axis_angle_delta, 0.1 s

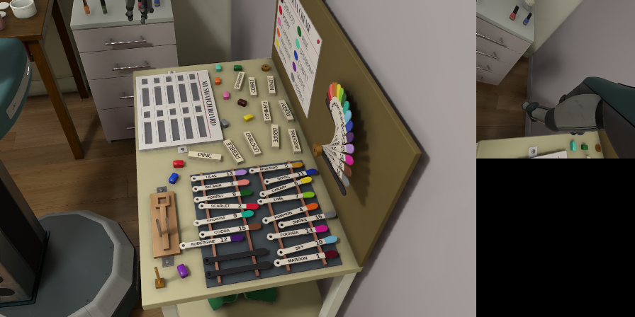R 419 391 965, 2 -16 -99, 55 83 -12, 0, tips 62 42 114, 20 46 119, 5 34 70. Base. Camera 556 -781 1633, 9 66 -75, 99 -12 2

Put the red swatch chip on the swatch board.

position: 2.4 -6.3 -1.2; rotation: -0.70 -0.01 -0.72 4.2; thumb: -0.1 0.0 0.1; index: 0.0 0.0 0.0; middle: 0.0 0.3 -0.4
